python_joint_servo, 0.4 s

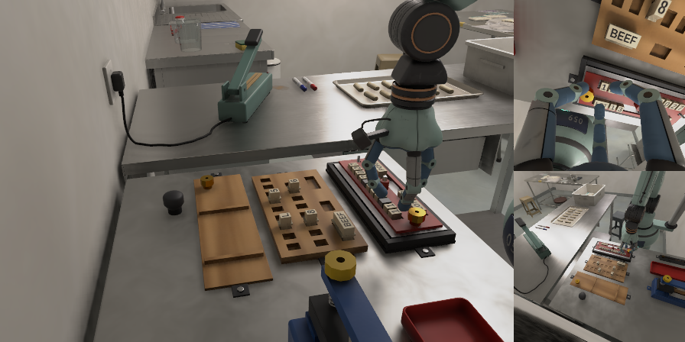R joints 5 6 138 2 30 91, 299 -26 74, -1 0 -100, -12 -99 0, 37, tips 0 -27 146, 23 13 147, -23 13 146. Torso joints 289. Base. Camera 560 527 420, -6 -89 -46, -100 8 -3
arm.servo_j([0.088, 0.100, 2.403, 0.030, 0.524, 1.583])
arm.gripper.move(0.037)
arm.move_thumb(0.000, -0.027, 0.146)
arm.move_index(0.023, 0.013, 0.147)
arm.move_middle(-0.023, 0.013, 0.146)
torso.move(0.289)
base.move(0.000, 0.000, 0.000)

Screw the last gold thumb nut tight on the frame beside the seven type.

arm.servo_j([0.206, 0.280, 2.102, 0.054, 0.646, 0.920])
arm.move_thumb(0.000, -0.026, 0.147)
arm.move_index(0.023, 0.012, 0.146)
arm.move_middle(-0.023, 0.014, 0.146)
